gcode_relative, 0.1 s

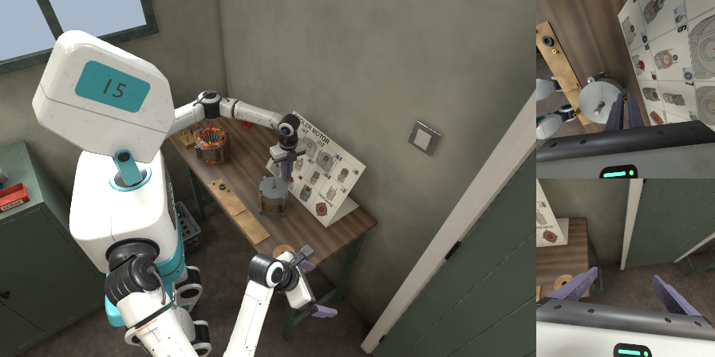R 490 -297 1021, 61 3 -79, 4 -100 0, 128. L 563 211 928, 0 -1 -100, 99 16 0, 9. Camera 243 -632 1891, 19 65 -73, 96 -28 0

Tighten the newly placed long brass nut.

T2 G91 G1 X0.0 Y0.0 Z0.0 A0.0 B0.0 C-11.5 S0.0
